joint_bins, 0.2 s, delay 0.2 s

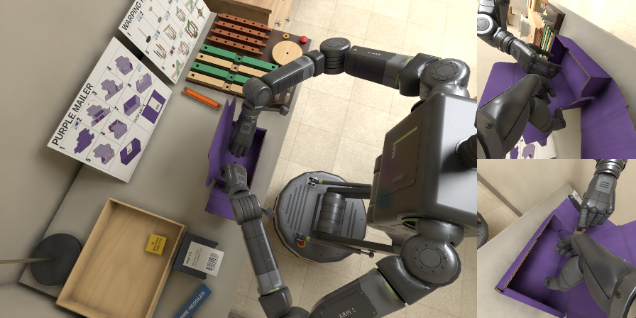R joints 60 28 -65 86 83 -64 -48, 489 -34 78, 12 0 -99, -3 100 0, 62, tips 15 8 124, 21 85 125, 4 85 125, -13 86 121, -27 85 110. L joints 61 48 -74 106 66 -40 -43, 507 115 107, 55 1 -83, -3 100 0, 16, tips 17 -25 106, 17 -68 108, 7 -44 74, -10 -40 63, -22 -39 59. Torso joints 323. Base. Camera 400 316 999, 9 -30 -95, -95 -30 0

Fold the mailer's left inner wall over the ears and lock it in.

124 123 128 114 132 128 117 164 128 128 128 128 128 128 128 128 128 128 128 128 128 129 128 129 139 137 121 171 114 103 43 128 128 128 128 128 128 128 128 128 128 128 129 128 128 128 128 128 128 128
